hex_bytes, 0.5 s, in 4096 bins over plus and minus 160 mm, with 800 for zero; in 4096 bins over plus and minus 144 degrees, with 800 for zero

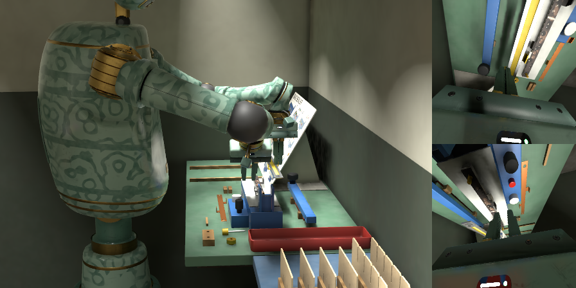R 85 480 1792, -2 86 52, -100 0 -4, 16. L 183 476 1950, 0 100 0, -100 0 -4, 1. Base. Camera 1425, 0 21 98, 100 1 0

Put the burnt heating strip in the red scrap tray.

7EA7BC81F8038837FEDBE73D7847F8800800800FEF800800800
